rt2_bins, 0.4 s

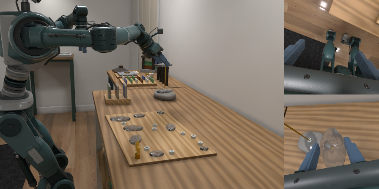R 621 -224 216, 70 5 -71, 8 -100 0, 53. L 309 170 251, 0 0 -100, 0 -100 0, 110. Base. Camera 19 -1359 387, 39 89 -25, 92 -39 2

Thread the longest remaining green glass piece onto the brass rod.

0 165 185 151 128 128 141 162 128 128 128 128 128 128 0 128 128 128
